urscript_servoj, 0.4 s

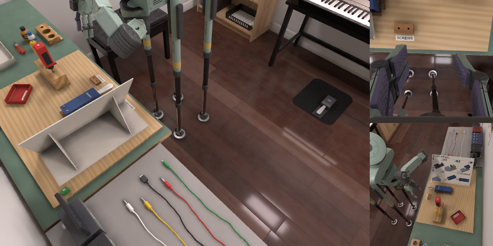R joints -51 110 38 138 54 107 80, 461 -94 229, 29 0 -96, 2 -100 0, 66. Torso joints 564. Base. Camera 833 959 941, -40 -41 -82, -72 70 -1
servoj([-0.8970, 1.9136, 0.6677, 2.4108, 0.9444, 1.8762, 1.3993])
rq_move(115)
set_torso([0.564])
set_base([0.000, 0.000, 0.0000])

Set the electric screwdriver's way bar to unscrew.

servoj([-0.8983, 1.9119, 0.6662, 2.4113, 0.9441, 1.8767, 1.4000])
set_base([0.000, -0.007, -0.0005])
